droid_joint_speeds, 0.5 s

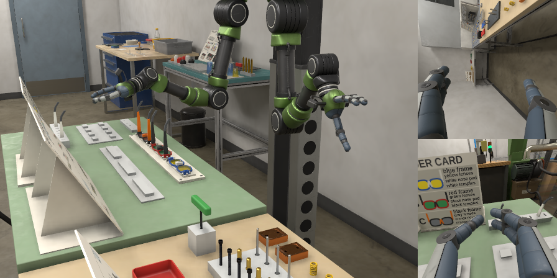R joints -7 8 108 42 -47 61, 714 -113 1062, 97 -6 -24, -6 -100 0, 11, tips 0 -15 146, 12 14 146, -12 14 147. L joints 80 0 140 0 -108 0, 163 690 1087, 17 94 -31, -5 -31 -95, 126, tips 0 75 145, 12 -74 147, -12 -74 147. Torso joints 619. Base. Camera 1010 1641 1429, -38 -88 -30, -91 40 -2

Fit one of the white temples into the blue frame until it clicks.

[0.21, 0.21, -0.77, 0.68, 0.13, -0.85, 0.91, 0.000, 0.000, 0.000, 0.000, 0.000, 0.000, 0.000, 0.000, 0.000, 0.00, 0.00, 0.00, 0.00, 0.00, 0.00, 0.00, 0.000, 0.000, 0.000, 0.000, 0.000, 0.000, 0.000, 0.000, 0.000, 0.000, 0.000, 0.000, 0.000]
